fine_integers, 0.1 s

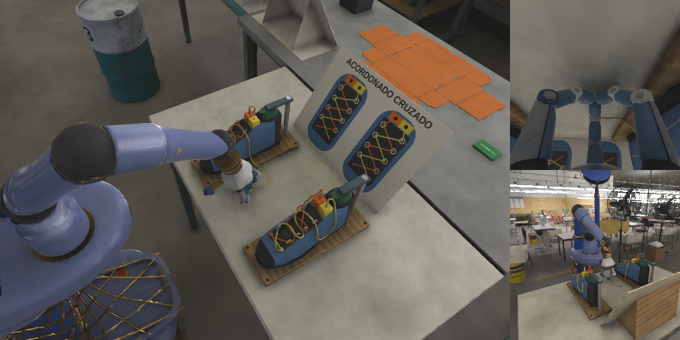R 551 -107 12, 28 0 -96, 45 89 12, 0, tips 0 -9 133, 8 5 132, -6 3 131. Base. Camera 282 -612 856, 31 53 -79, 86 -51 0
55129,-10701,1221,6826,27845,898,40,0,-901,13273,796,471,13236,-555,305,13108,0,0,0

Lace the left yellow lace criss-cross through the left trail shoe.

54695,-10713,1076,6829,27889,898,0,0,-585,13067,294,82,12758,-245,114,12907,5,-13,0
